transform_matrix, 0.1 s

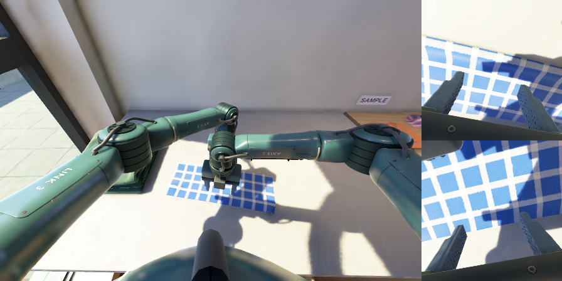R 414 -32 859, 6 -1 -100, -18 -98 -1, 74. L 520 -47 861, -15 1 -99, -17 -99 1, 75. Base. Head 0 41. Camera 113 0 1340, 75 0 -66, 0 -100 0
right matrix: 0.982 -0.176 0.065 0.414 -0.176 -0.984 -0.006 -0.032 0.065 -0.005 -0.998 0.859; gripper: 0.074
left matrix: 0.975 -0.168 -0.147 0.520 -0.168 -0.986 0.012 -0.047 -0.147 0.013 -0.989 0.861; gripper: 0.075
base: 0.000 0.000 0.000
head: -0.001 0.722

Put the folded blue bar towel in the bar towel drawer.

right matrix: 0.982 -0.175 0.065 0.415 -0.175 -0.985 -0.007 -0.032 0.065 -0.005 -0.998 0.849
left matrix: 0.975 -0.168 -0.148 0.521 -0.168 -0.986 0.012 -0.047 -0.148 0.013 -0.989 0.850
head: -0.001 0.723
